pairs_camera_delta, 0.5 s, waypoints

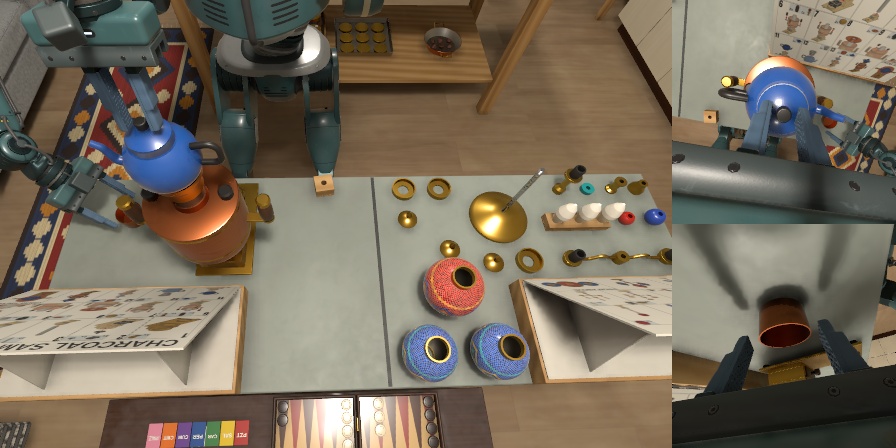R -493 -36 808, 54 48 69, 23 -87 43, 71. L -240 -128 431, -1 66 75, -100 2 -3, 26. Base. Camera 770, 2 -44 -90

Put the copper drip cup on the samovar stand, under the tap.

R: position x=+12 y=+11 z=+16 rotation rx=-0.1 ry=+0.0 rz=+0.1 grip=-38 | L: position x=+15 y=-17 z=-21 rotation rx=+0.8 ry=+0.2 rz=-0.1 | base forward=+0 left=+0 turn_left=+0.0
